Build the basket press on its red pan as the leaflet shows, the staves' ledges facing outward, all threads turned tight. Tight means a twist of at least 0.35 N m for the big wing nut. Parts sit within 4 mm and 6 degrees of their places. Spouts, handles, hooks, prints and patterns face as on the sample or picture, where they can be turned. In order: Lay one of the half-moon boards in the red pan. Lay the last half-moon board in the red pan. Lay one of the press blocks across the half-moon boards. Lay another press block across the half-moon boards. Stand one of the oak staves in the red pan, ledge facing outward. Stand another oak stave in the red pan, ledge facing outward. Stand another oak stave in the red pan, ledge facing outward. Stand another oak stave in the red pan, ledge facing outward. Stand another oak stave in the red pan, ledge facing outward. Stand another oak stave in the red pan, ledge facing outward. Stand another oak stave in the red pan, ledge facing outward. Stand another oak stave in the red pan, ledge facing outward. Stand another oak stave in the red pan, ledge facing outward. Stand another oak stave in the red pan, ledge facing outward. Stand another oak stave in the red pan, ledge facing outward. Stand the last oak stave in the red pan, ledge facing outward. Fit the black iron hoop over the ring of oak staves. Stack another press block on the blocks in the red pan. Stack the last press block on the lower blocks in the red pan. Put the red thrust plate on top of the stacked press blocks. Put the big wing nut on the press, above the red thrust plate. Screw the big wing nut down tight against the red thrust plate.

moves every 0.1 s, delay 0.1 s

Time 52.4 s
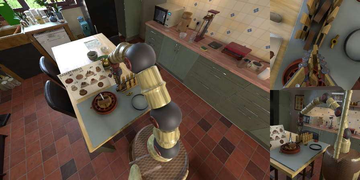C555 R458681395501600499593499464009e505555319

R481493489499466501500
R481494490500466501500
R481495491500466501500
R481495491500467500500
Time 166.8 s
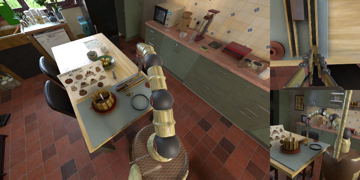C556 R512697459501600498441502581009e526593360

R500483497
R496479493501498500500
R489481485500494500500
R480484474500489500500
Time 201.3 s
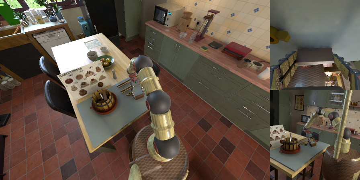C555 R511717380532571437590499545099e511591354

hold
R501499499500500500515
hold
hold
R501498499
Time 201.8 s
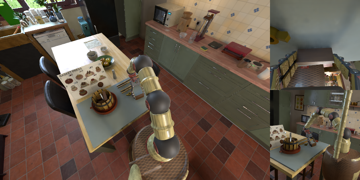C555 R511717380532571437590499545099e511591354

hold
hold
hold
hold
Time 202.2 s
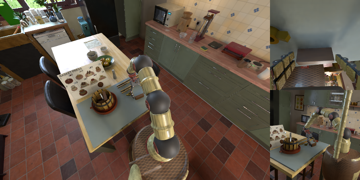C555 R511717380532571437590499545114e511591354

R501497499
R501491499
R501483499501501500500
R501477499502504500500
R501475498504508499500
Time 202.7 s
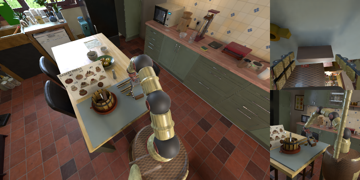C555 R511713379532571438590498544114e512586352

R500477498507514497500
R499482497511519496460
R499488497513524496460
R498492497515527496460
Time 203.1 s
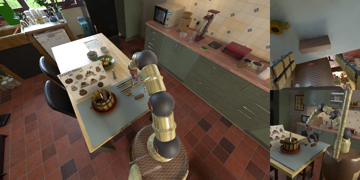C555 R510705379522578441597490522114e517575346

R498496497515528495500
R498498497515528495500
R498499497515528495500
R498498496516528495460
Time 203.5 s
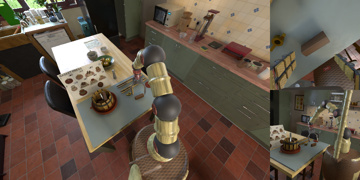C555 R509704378506588454596482479104e522565338

R498498496516528495460
R499498496516527496460
R498498497516527496464
R498498497515527495500
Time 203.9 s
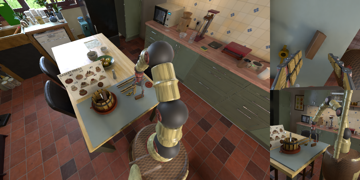C555 R508705377498597475578486439068e525556327

R499498497514526495500
R499499498513523496500
R499498498510517497500
R500498498506512498500
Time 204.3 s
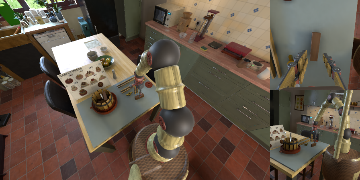C555 R507705377499600495551496414046e525551318

R500498499503506499500
R501499500501502500500
hold
hold
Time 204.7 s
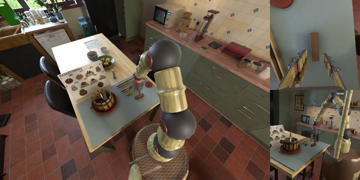C555 R507705377500600499544499410046e525550317

hold
hold
R501498498
hold
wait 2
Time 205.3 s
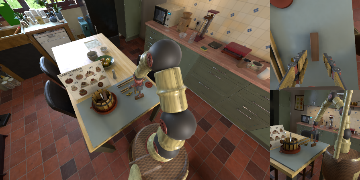C555 R507704376500600499544499410046e525550317

R500503499
R500509499
R501515498
R501518499501500500487
R501515499
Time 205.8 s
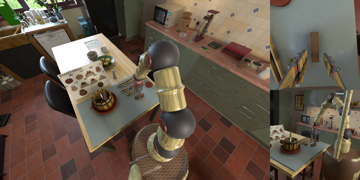C555 R507709376500600499544499410046e523553321

R501509499
R501503499
Re497502510
hold
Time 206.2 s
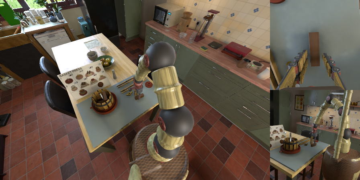C555 R507713376500600500544499410038e523555322

R501499500500500500466
hold
hold
hold
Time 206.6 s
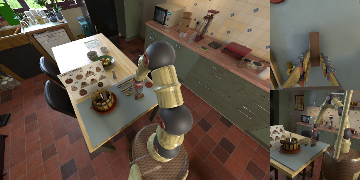C555 R507713376501600500544499410028e523555323

hold
hold
hold
hold
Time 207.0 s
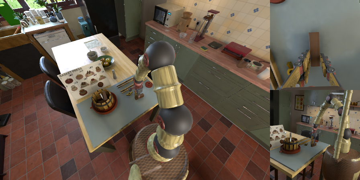C555 R507713376501600500544499410027e523555323

R501491499
R499482499500499500500
R493469498500496500500
R486460495500493500500
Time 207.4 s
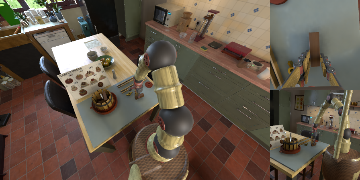C555 R506709376501600500545499411027e523551318

R476457493500488500500
R468460491499484500500
R463465490499481500500
R460468489499480500500
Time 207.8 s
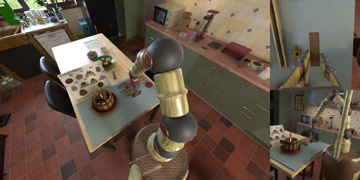C555 R495693373501600500561499421027e521544308

R458471488499479500500
R457473488500478501500
R456476488500477501500
R456478487499477501500
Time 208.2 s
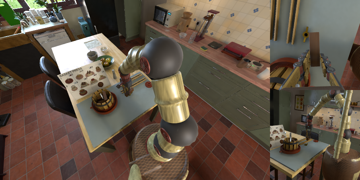C555 R478681369501600500582499443027e517541301

R455479488499477501500
R455480488500477501500
R455481488500477501500
R455480487500477500500
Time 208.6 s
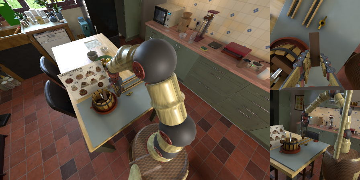C555 R459674363501600500596499472027e511541298

R455480487500477500500
R455480487500477501500
R456481488499477501500
R457483488499477501500
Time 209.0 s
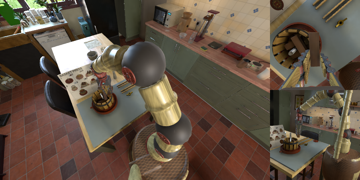C555 R440666359501600500600498506027e504542296

R457490488500477501500
R460499489500479501500
R471516491500485501500
R482530494500491501500
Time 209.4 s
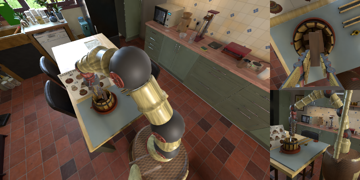C555 R423664354502600500593499536027e495546297

R494537497500495501500
R500535498
R503526499
R503517499
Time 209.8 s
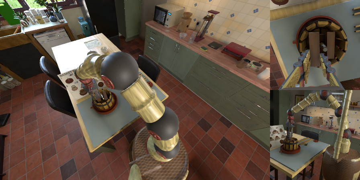C555 R420679353501600500591499542027e490551300

R502506499
hold
R501498499
hold
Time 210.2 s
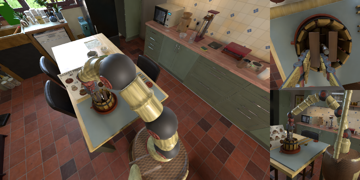C555 R420682353501600500591499542027e489552301

hold
hold
hold
R502498500
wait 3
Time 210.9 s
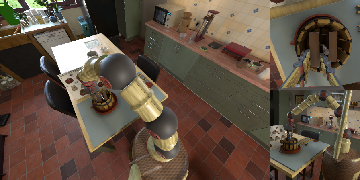C555 R420682353501600500591499542027e489552301

R503501499
R504505500500501500500
R504508500
R502508499
R501508499
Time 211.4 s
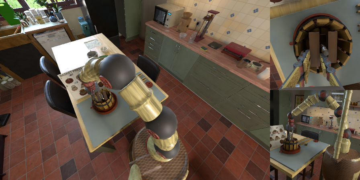C555 R420685353501600500591499541027e488553302

R501507499
hold
R502499499
hold
